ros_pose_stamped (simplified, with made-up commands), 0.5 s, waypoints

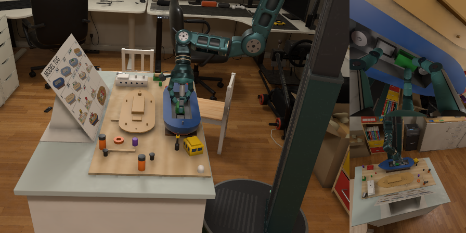R 390 108 76, 0 0 -100, 31 -95 0, 53, tips 0 -70 153, 18 10 155, -13 7 152. Base. Camera 106 1292 716, 21 -84 -51, -96 -28 6
pose: {position: {x: 0.3899, y: 0.1079, z: 0.0762}, orientation: {x: 0.988, y: 0.154, z: 0.002, w: 0.002}}
gripper: {position: 0.0531}
thumb: {thumb_x: 0.0000, thumb_y: -0.0695, thumb_z: 0.1530}
index: {index_x: 0.0177, index_y: 0.0102, index_z: 0.1550}
middle: {middle_x: -0.0126, middle_y: 0.0072, middle_z: 0.1521}
base: {forward: 0.0000, left: 0.0000, turn_left: 0.000}

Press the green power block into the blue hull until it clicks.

pose: {position: {x: 0.3881, y: 0.1076, z: 0.0793}, orientation: {x: 0.988, y: 0.153, z: 0.001, w: -0.001}}
gripper: {position: 0.0515}
thumb: {thumb_x: 0.0000, thumb_y: -0.0685, thumb_z: 0.1530}
index: {index_x: 0.0155, index_y: 0.0091, index_z: 0.1546}
middle: {middle_x: -0.0127, middle_y: 0.0072, middle_z: 0.1534}
base: {forward: 0.0000, left: 0.0000, turn_left: -0.001}
